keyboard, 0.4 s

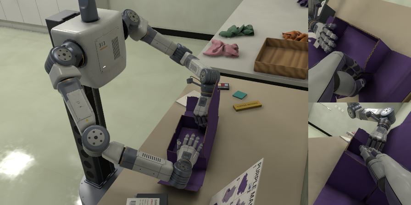R 66 950 930, 5 85 52, 34 -51 79, 29, tips 55 104 74, 27 144 97, 4 153 102, -18 145 97, -40 121 88. L 170 916 1121, 20 98 4, 57 -15 81, 0, tips 16 -42 122, 21 -56 124, 3 -51 125, -11 -48 120, -28 -53 109. Base. Camera 964, -4 57 82, 100 7 0

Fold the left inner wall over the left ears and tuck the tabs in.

R> d1 f4 s1
